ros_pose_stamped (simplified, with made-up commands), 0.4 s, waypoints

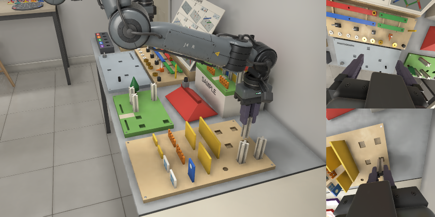R 466 -337 94, 0 0 -100, 100 -2 0, 19. L 300 280 196, 0 0 -100, 0 -100 0, 94. Base. Camera 2 -941 611, 24 80 -55, 95 -30 -1
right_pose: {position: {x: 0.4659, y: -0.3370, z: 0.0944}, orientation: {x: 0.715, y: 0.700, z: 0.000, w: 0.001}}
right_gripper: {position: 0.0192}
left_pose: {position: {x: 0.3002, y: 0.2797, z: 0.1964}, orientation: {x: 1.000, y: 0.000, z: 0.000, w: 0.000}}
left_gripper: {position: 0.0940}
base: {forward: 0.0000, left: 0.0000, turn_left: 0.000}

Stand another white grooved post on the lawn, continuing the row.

right_pose: {position: {x: 0.4098, y: -0.2924, z: 0.1445}, orientation: {x: 0.715, y: 0.700, z: 0.000, w: 0.000}}
right_gripper: {position: 0.0002}
left_pose: {position: {x: 0.2997, y: 0.2802, z: 0.1963}, orientation: {x: 1.000, y: 0.000, z: 0.000, w: 0.000}}
